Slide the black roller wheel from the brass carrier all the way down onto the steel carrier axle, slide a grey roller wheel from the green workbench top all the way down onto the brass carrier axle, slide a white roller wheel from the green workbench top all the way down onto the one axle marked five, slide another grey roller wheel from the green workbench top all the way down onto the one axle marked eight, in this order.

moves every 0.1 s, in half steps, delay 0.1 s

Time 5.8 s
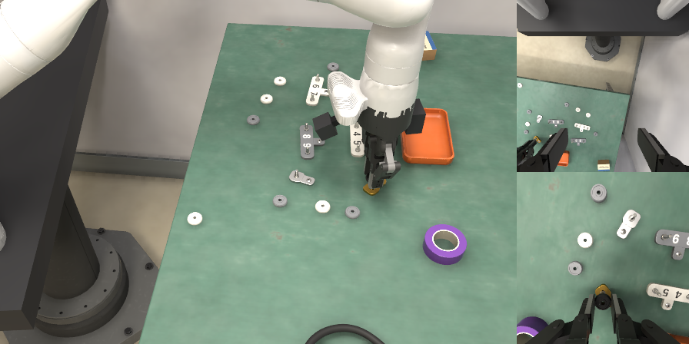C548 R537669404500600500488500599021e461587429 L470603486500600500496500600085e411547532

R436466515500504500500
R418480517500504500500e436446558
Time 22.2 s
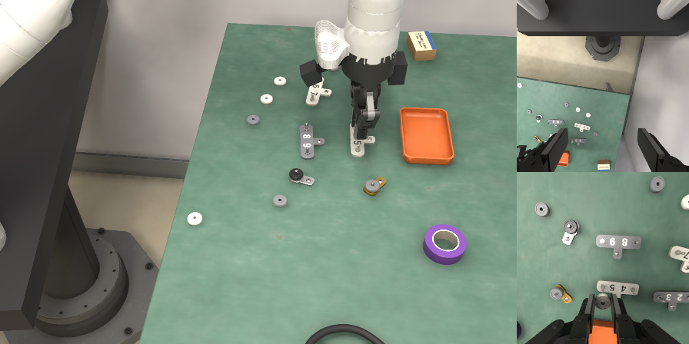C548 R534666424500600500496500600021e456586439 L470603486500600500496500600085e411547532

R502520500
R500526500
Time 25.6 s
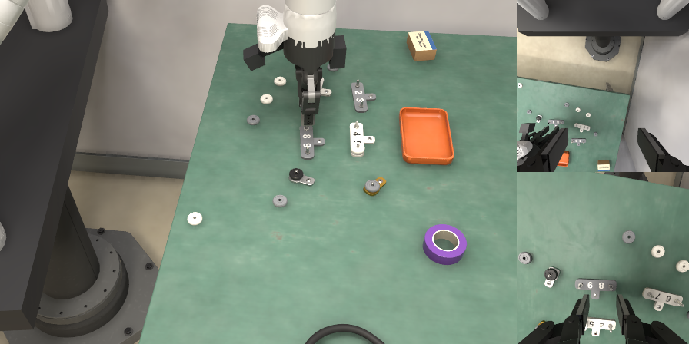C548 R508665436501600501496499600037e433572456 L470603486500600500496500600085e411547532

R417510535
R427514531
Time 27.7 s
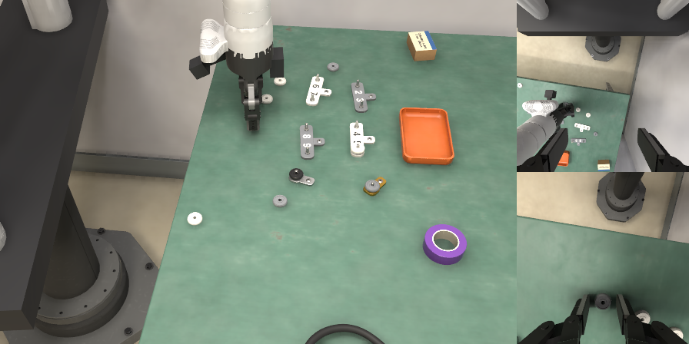C548 R491677444500600500496500600037e420569465 L470603486500600500496500600085e411547532

hold
hold
hold
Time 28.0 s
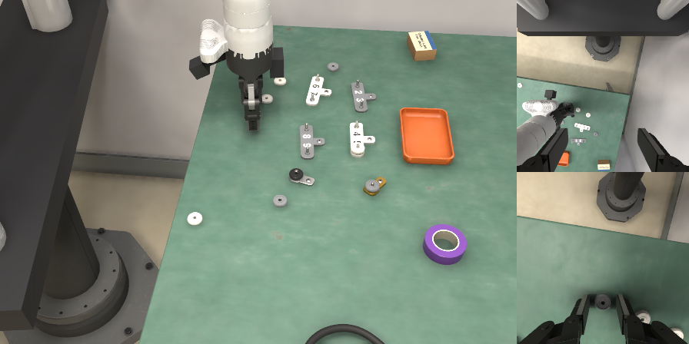C548 R491677444500600500496500600036e420569465 L470603486500600500496500600085e411547532

hold
hold
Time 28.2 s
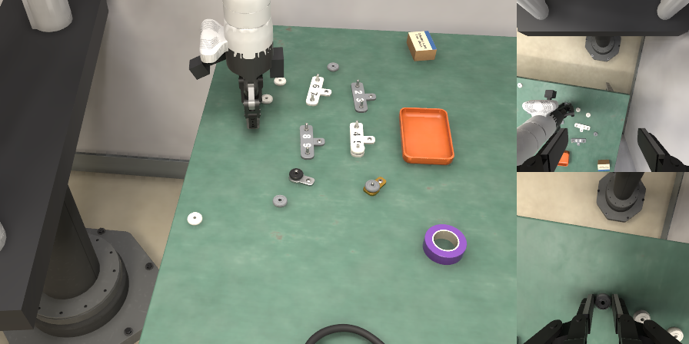C548 R491677444500600500496500600022e420569465 L470603486500600500496500600085e411547532

hold
hold
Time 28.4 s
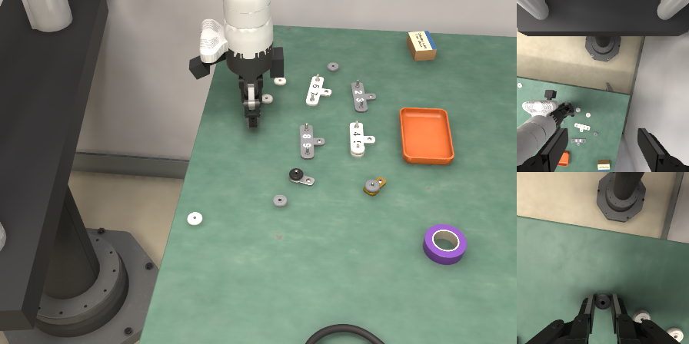C548 R491677444500600500496500600022e420569465 L470603486500600500496500600085e411547532

R500500500500500500490
hold
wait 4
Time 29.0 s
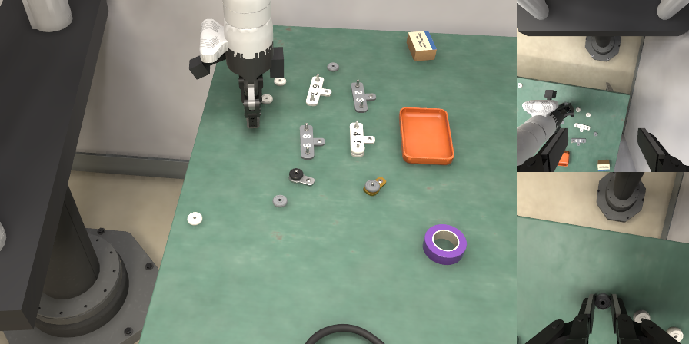C548 R491677444500600500496500600021e420569465 L470603486500600500496500600085e411547532

hold
R502482500
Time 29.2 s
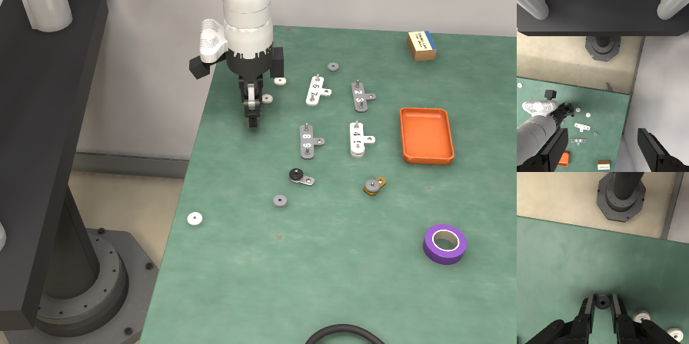C548 R491677444500600500496500600021e420569465 L470603486500600500496500600085e411547532

R506462499
R531442492
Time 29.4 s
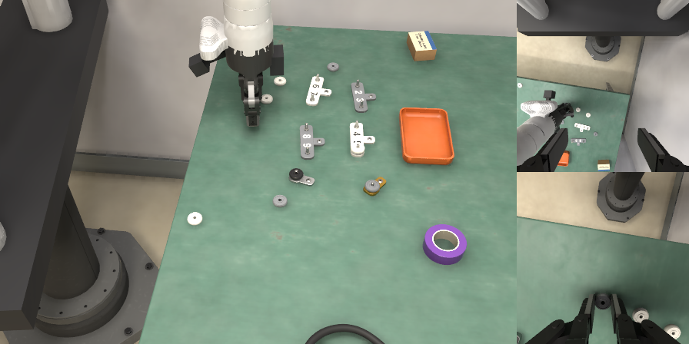C548 R491673444501600500496500600021e419568464 L469603486500600500496500600085e411547532

R556438483e536506478
R578456474
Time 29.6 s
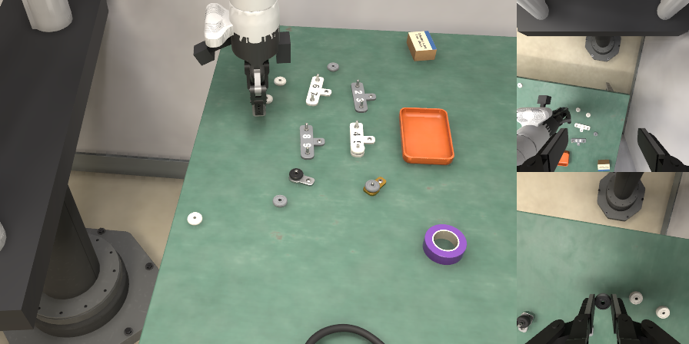C548 R497666442501600500496500600021e422568461 L470603486500600500496500600085e411547532

R587486474
R573506477
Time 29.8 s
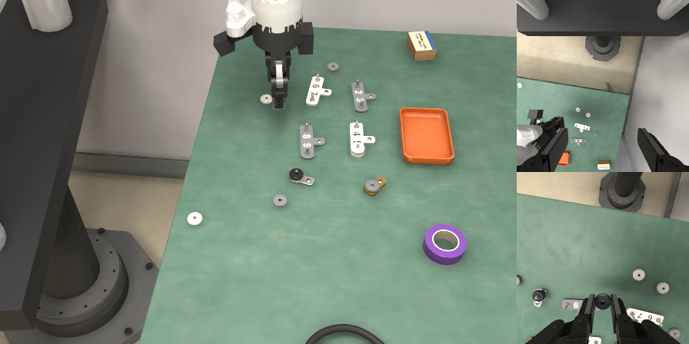C548 R507664439500600499496501600021e431572458 L470603486500600500496500600085e411547532

R546512487
R524510495
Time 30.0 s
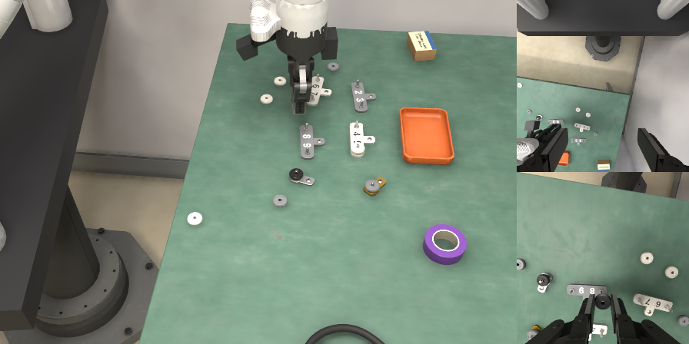C548 R512665437499600500496500600021e437575456 L470603486500600500496500600085e411547532

R510506498
R504502497
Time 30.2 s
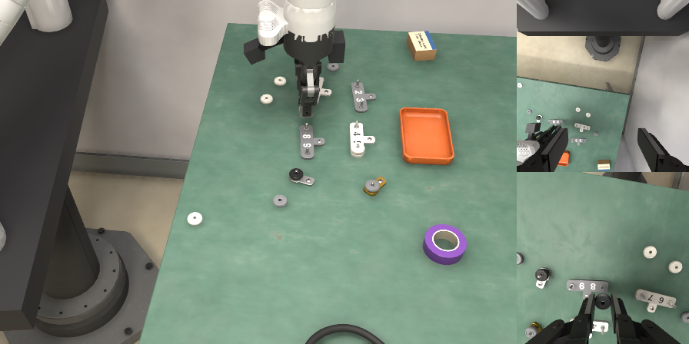C548 R513665437500600500496500600021e437575455 L470603486500600500496500600085e411547532

hold
hold
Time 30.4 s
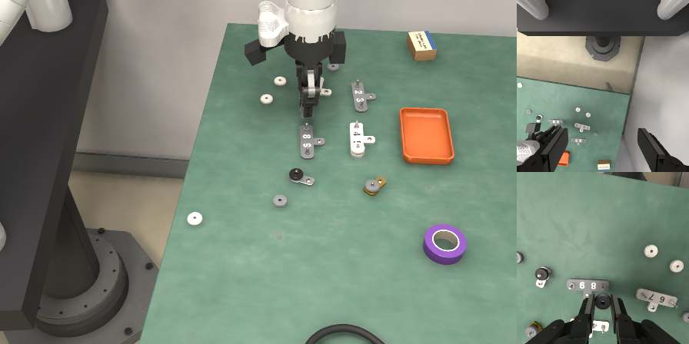C548 R513665437500600500496500600021e437575455 L470603486500600500496500600085e411547532

hold
R500510500
R500520500
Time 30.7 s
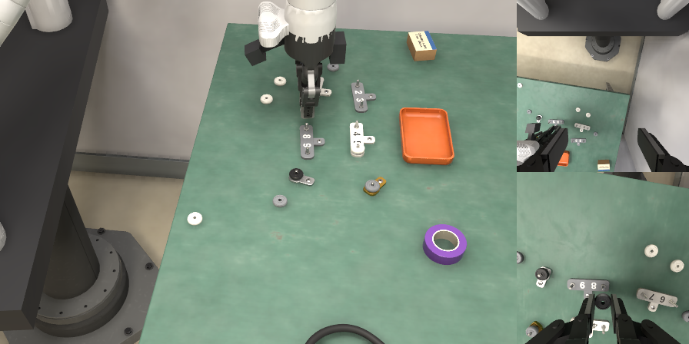C548 R513666437500600500496500600021e438575455 L470603486500600500496500600085e411547532

R500526500
R500520500
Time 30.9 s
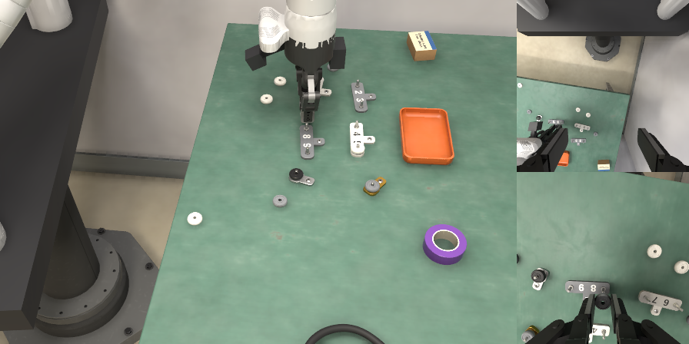C548 R513669437500600500496500600021e438577456 L470603486500600500496500600085e411547532

R500516500
R498514500
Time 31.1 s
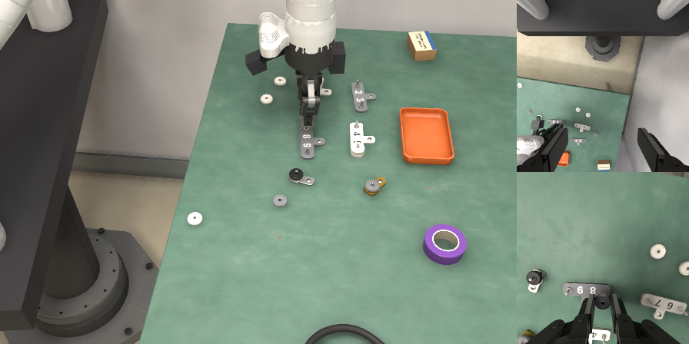C548 R513671437500600500496500600021e438577456 L470603486500600500496500600085e411547532

R498512502
R500508502
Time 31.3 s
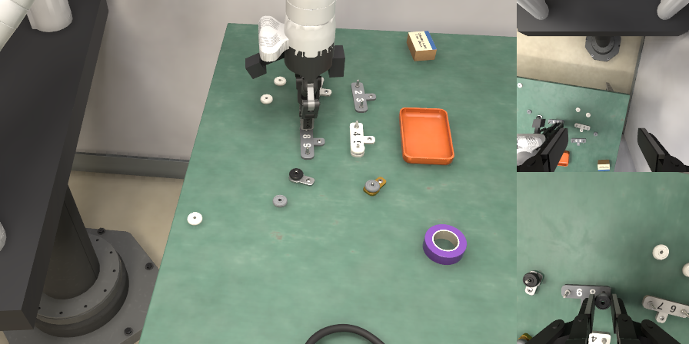C548 R513672437500600500496500600021e438578457 L470603486500600500496500600085e411547532

R500508500
R500508500
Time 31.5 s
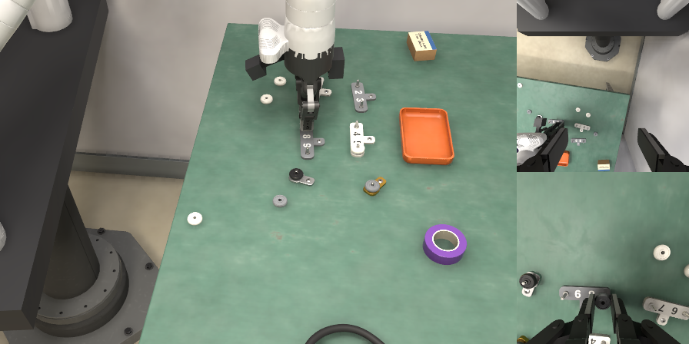C548 R513673437500600500496500600021e439578457 L470603486500600500496500600085e411547532

hold
hold
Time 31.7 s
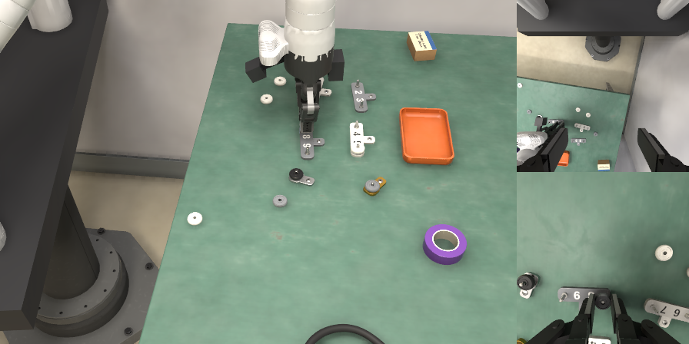C548 R513674437500600500496500600021e439578457 L470603486500600500496500600085e411547532

hold
R502502500
R500506500
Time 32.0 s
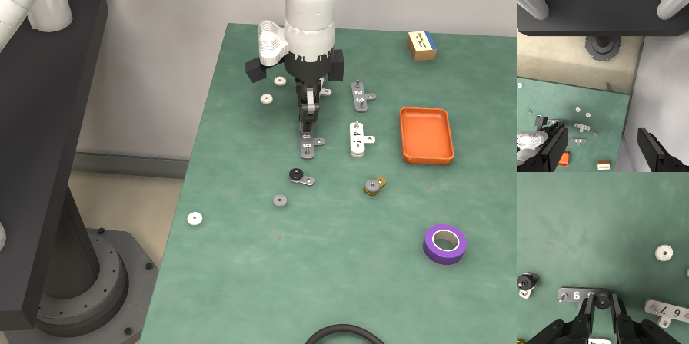C548 R513674437500600500496500600021e439578457 L470603486500600500496500600085e411547532

R500510500
R500508500500500500515
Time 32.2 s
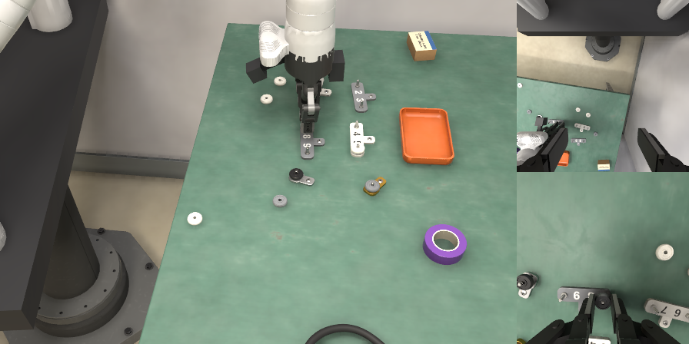C548 R513675437500600500496500600021e439579457 L470603486500600500496500600085e411547532

hold
hold
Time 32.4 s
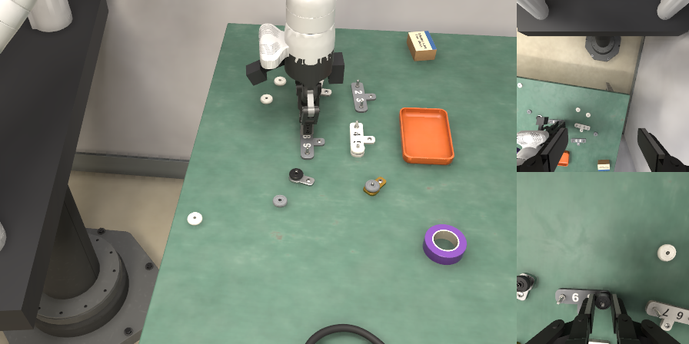C548 R513675437500600500496500600021e439579457 L470603486500600500496500600085e411547532

hold
hold
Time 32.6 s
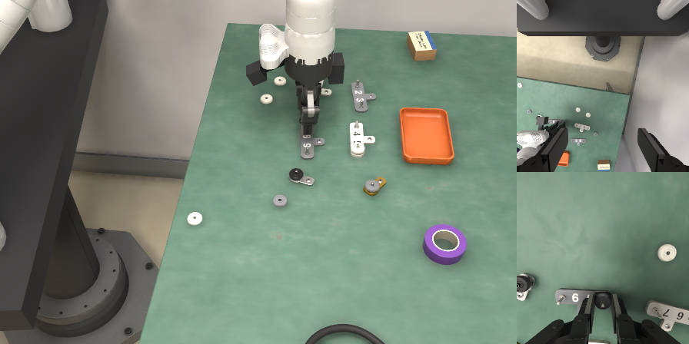C548 R513675437500600500496500600032e439579457 L470603486500600500496500600085e411547532

hold
hold
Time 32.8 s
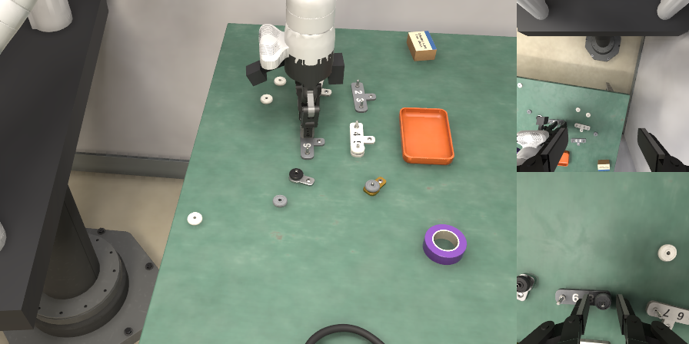C548 R513675437500600500496500600037e439579457 L470603486500600500496500600085e411547532

hold
R500488500
R500474500500500500540
R498456498500500500540
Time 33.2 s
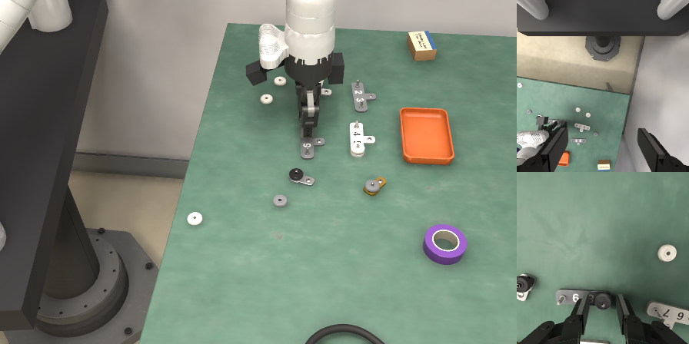C548 R513674437500600500496500600037e438578457 L470603486500600500496500600085e411547532

R491446498500500500540
R472430493500500500540
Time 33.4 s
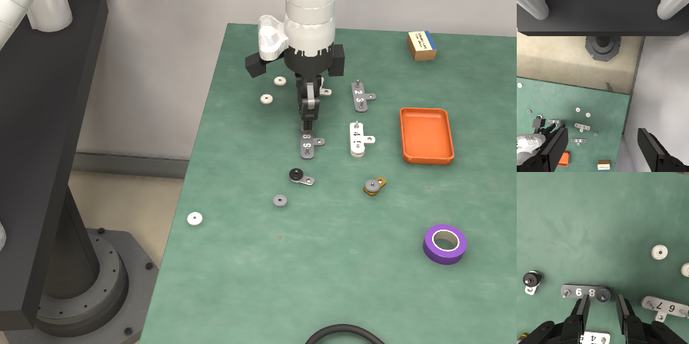C548 R513668437500600500496500600037e437575455 L470603486500600500496500600085e411547532

R455422489500498500540e452452495
R442430483500498500540
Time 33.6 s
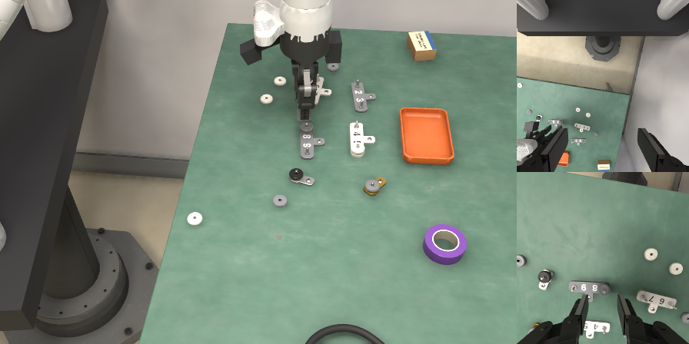C548 R509660436500600500496500600051e431569455 L470603486500600500496500600085e411547532

R442444483500500500528
R453462487
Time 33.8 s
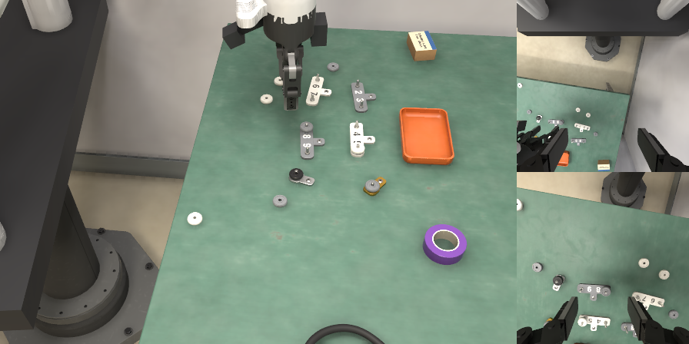C548 R502653434501600500495500600077e425563454 L470603486500600500496500600085e411547532

R470478492498500502500
R485490497
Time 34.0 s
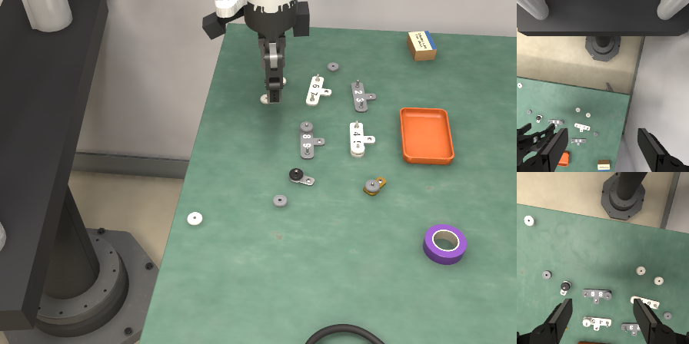C548 R498649433501600501495500600085e421561453 L470603486500600500496500600085e411547532

R494494499
hold
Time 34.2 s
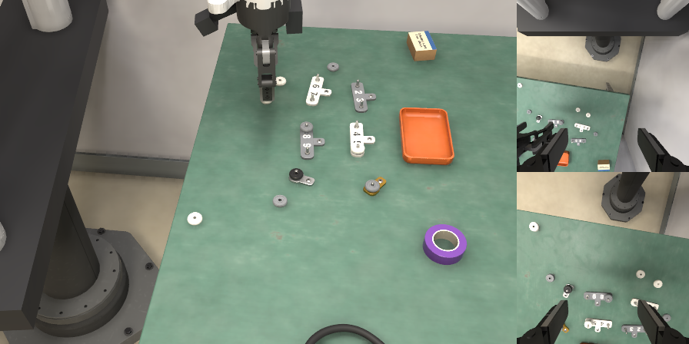C548 R497648432501600500495500600085e421560453 L470603486500600500496500600085e411547532

hold
hold
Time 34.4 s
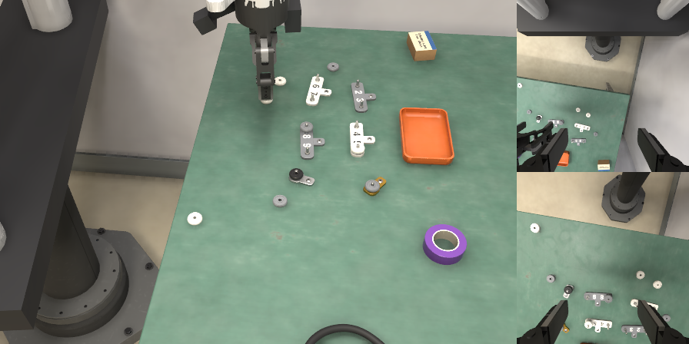C548 R496648432500600500495500600085e421560453 L470603486500600500496500600085e411547532

hold
hold
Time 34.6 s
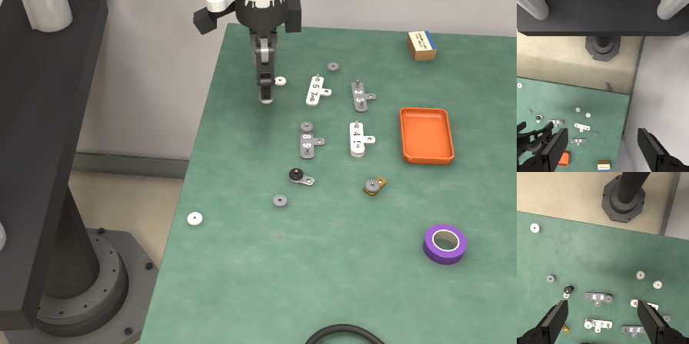C548 R496648432500600500495500600085e421560453 L470603486500600500496500600085e411547532

hold
hold
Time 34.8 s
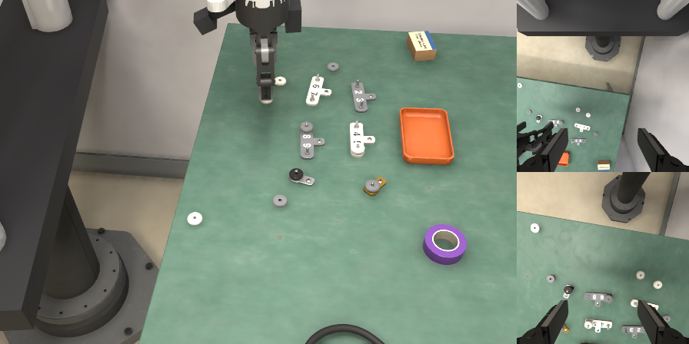C548 R496648432500600500495500600085e421560453 L470603486500600500496500600085e411547532

hold
hold
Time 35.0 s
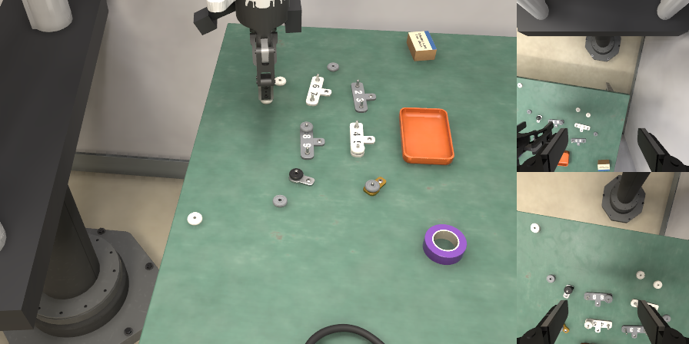C548 R496648432500600500495500600085e421560453 L470603486500600500496500600085e411547532

done
